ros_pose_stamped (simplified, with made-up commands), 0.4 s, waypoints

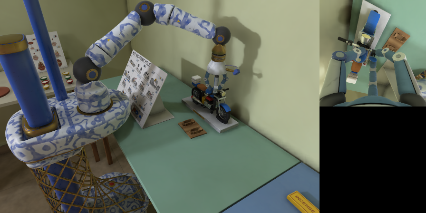R 582 -196 187, 4 4 -100, -99 16 -3, 26, tips 0 -28 146, 15 8 145, -15 9 146. Base. Camera -70 -856 674, 40 74 -54, 87 -49 -3
pose: {position: {x: 0.5825, y: -0.1955, z: 0.1873}, orientation: {x: -0.649, y: 0.761, z: 0.005, w: 0.029}}
gripper: {position: 0.0258}
thumb: {thumb_x: 0.0000, thumb_y: -0.0283, thumb_z: 0.1465}
index: {index_x: 0.0147, index_y: 0.0077, index_z: 0.1453}
middle: {middle_x: -0.0151, middle_y: 0.0094, middle_z: 0.1460}
base: {forward: 0.0000, left: 0.0000, turn_left: 0.000}

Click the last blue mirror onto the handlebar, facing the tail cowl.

pose: {position: {x: 0.5826, y: -0.1965, z: 0.1926}, orientation: {x: -0.649, y: 0.761, z: 0.005, w: 0.029}}
gripper: {position: 0.0281}
thumb: {thumb_x: 0.0000, thumb_y: -0.0281, thumb_z: 0.1464}
index: {index_x: 0.0164, index_y: 0.0093, index_z: 0.1462}
middle: {middle_x: -0.0160, middle_y: 0.0098, middle_z: 0.1461}
base: {forward: 0.0000, left: 0.0001, turn_left: 0.000}
